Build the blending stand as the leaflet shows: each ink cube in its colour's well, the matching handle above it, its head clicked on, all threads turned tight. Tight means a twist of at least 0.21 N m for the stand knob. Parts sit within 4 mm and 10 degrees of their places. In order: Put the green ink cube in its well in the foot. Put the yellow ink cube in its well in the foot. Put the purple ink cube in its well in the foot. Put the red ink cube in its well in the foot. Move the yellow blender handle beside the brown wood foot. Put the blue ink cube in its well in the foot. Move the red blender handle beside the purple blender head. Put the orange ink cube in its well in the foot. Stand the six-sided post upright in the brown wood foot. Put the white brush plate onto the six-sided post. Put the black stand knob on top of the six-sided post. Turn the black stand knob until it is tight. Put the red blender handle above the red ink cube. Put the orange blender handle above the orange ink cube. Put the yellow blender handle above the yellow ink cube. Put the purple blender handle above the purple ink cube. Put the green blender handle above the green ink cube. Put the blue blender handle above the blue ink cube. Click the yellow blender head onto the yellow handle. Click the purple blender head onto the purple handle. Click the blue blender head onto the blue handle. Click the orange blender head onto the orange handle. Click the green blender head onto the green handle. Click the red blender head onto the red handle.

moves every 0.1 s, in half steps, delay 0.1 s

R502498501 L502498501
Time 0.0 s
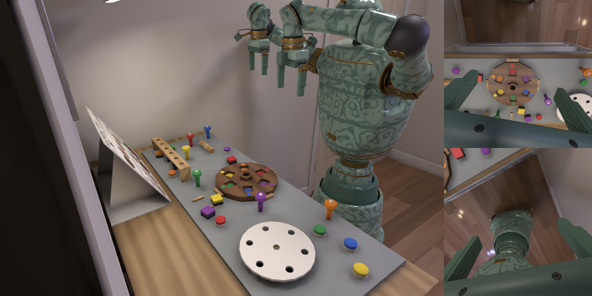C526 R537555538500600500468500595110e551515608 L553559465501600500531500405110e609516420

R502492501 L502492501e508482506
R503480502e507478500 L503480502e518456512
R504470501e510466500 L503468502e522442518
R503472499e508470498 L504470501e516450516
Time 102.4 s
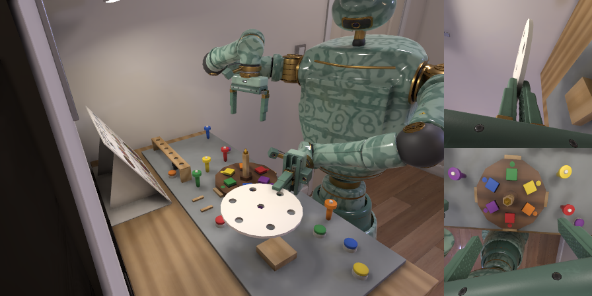C526 R518575458493599492425500567110e491542524 L527594383438500422500600500006e602565375

L457440573499550502500
L471464599497558501500
L484484615498560499500
L491496622500560500500
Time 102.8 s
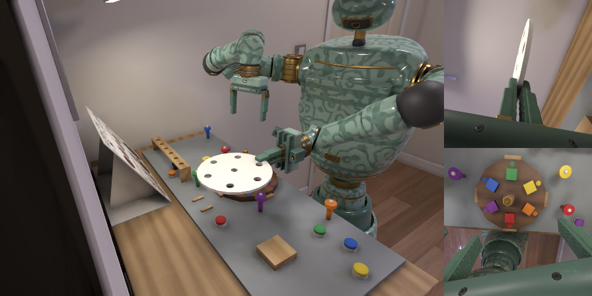C526 R518575458493599492425500566110e491542524 L519584400413500450500600500006e598543377

L495500623500560500500
L499500625500562500500e481452535
L505502623500560500500e485472526
L522514612500556500500e494504505
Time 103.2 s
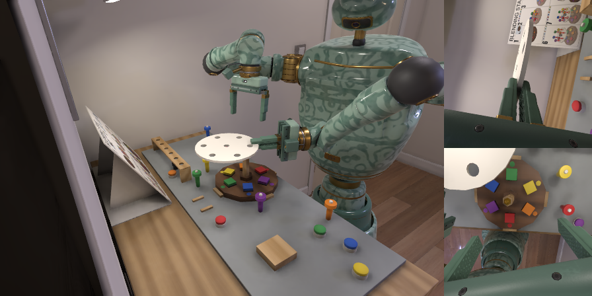C526 R518575458493599492425500566110e491542524 L518584426400500493500600500006e595533382

L542530594500548500500e502536487
L561540564501534503500e512560472
L569548538501520503500e524582458
L552548516502510501500e526582462
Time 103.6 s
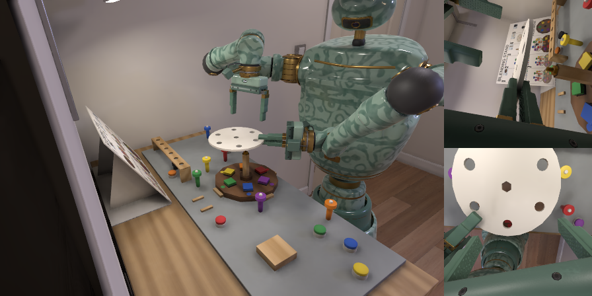C526 R518575458493599492425500566110e491542524 L528590443403500523500600499006e595537381

L529542508e520568475
L511524502e512544489
Le505518496
L502500501
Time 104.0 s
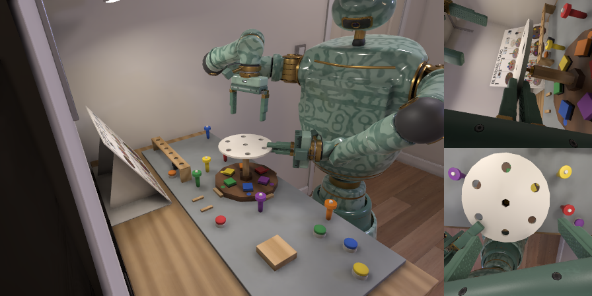C526 R518575458493599492425500566110e491542524 L533597445403500526500600500006e599551375

hold
hold
L502504501502502501500
L503510499503502499500e510516492
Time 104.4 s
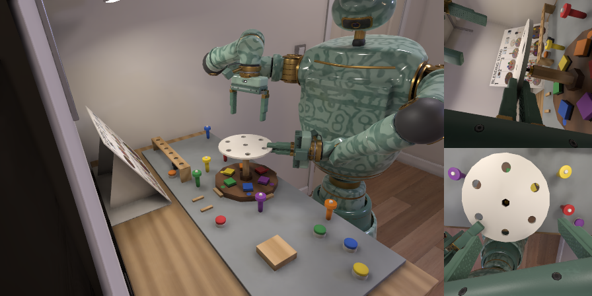C526 R518575458493599492425500566110e491542524 L533598445403500526500600500006e599551375

L501514498503502499500e512522489
L501512498e510524492
L500512500e509524494
L500510500e508522496
